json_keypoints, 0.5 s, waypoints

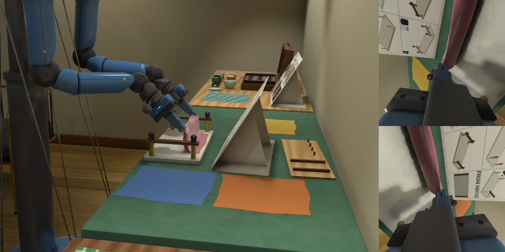R 501 -45 907, 71 0 -70, 70 1 71, 2. L 501 184 906, 72 0 -69, -69 0 -72, 2. Base. Camera 810 -1610 1338, -17 95 -26, 98 18 2
{"right": {"points": [415.5, -45.2, 990.9, 493.5, -45.1, 899.0, 508.9, -44.9, 914.7]}, "left": {"points": [414.6, 184.2, 989.8, 493.3, 184.2, 898.6, 508.6, 184.3, 914.4]}, "base": [0.0, 0.0, 0.000]}

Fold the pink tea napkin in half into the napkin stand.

{"right": {"points": [407.7, -46.5, 982.7, 486.9, -46.0, 891.9, 501.9, -45.9, 907.5]}, "left": {"points": [407.1, 183.9, 983.0, 486.9, 184.2, 892.9, 500.7, 184.2, 907.3]}, "base": [0.0, 0.1, 0.000]}
